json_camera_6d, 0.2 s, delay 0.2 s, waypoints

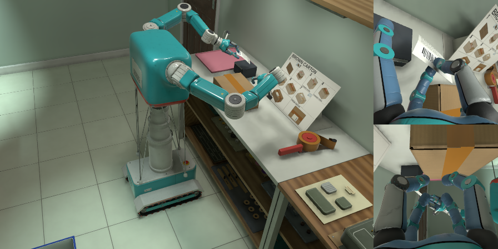R 387 -217 1802, -24 9 97, -81 -57 -15, 29, tips 0 -21 123, 21 0 123, 0 21 123, -21 0 123. L 323 -461 2087, 89 40 22, 45 -67 -59, 0, tips 0 4 123, 76 0 122, 0 -4 122, -76 0 121. Base. Camera 1112, 2 -79 -61
{"right": {"position": [0.387, -0.217, 1.802], "rotation": [-0.540, 0.814, -0.212, -0.807, -0.573, -0.145], "gripper": 0.029, "thumb": [0.000, -0.021, 0.123], "index": [0.021, 0.000, 0.123], "middle": [0.000, 0.021, 0.123], "ring": [-0.021, 0.000, 0.123]}, "left": {"position": [0.323, -0.461, 2.087], "rotation": [0.088, -0.619, 0.780, 0.451, -0.673, -0.586], "gripper": 0.000, "thumb": [0.000, 0.004, 0.123], "index": [0.076, 0.000, 0.122], "middle": [0.000, -0.004, 0.122], "ring": [-0.076, 0.000, 0.121]}, "base": [0.000, 0.000, 0.000]}

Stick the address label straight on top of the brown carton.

{"right": {"position": [0.388, -0.216, 1.802], "rotation": [-0.543, 0.813, -0.210, -0.805, -0.575, -0.144], "gripper": 0.030, "thumb": [0.000, -0.021, 0.123], "index": [0.021, 0.000, 0.123], "middle": [0.000, 0.022, 0.123], "ring": [-0.022, 0.000, 0.124]}, "left": {"position": [0.318, -0.453, 2.057], "rotation": [0.366, -0.575, 0.732, 0.429, -0.594, -0.681], "gripper": 0.000, "thumb": [0.000, -0.007, 0.115], "index": [0.076, 0.000, 0.122], "middle": [0.000, 0.012, 0.111], "ring": [-0.076, 0.000, 0.121]}, "base": [0.000, 0.000, 0.000]}
